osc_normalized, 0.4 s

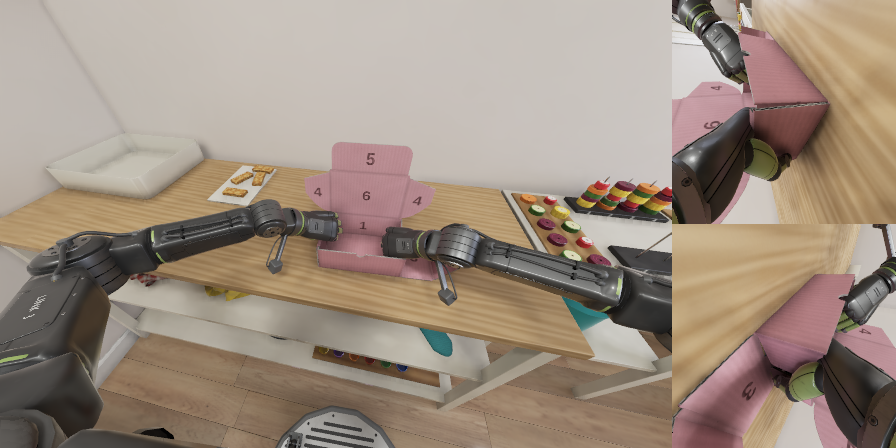R 538 -100 24, 75 -13 -64, 0 98 -21, 0, tips 16 38 123, 24 53 125, 5 49 122, -10 43 56, -22 42 51. L 554 103 29, 69 4 -72, -2 100 3, 4, tips 11 -37 122, 20 -56 123, 4 -57 123, -12 -58 122, -28 -59 109. Base. Head 8 43. Camera 100 12 496, 73 10 -68, 14 -99 0

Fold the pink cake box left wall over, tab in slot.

[-0.003, 0.000, 0.002, 0.000, 0.000, 0.000, 1.00, 0.000, 0.000, 0.000, 0.000, 0.000, 0.000, 0.000, 0.000, 0.000, 0.000, 0.000, 0.000, 0.000, 0.000, 0.000, -0.003, -0.001, -0.046, 0.000, 0.000, 0.000, 0.99, -0.009, 0.055, 0.027, 0.001, -0.037, 0.013, -0.002, -0.012, 0.008, 0.000, 0.000, 0.000, 0.000, 0.000, 0.000, 0.000, 0.000, 0.000, 0.000, 0.000]
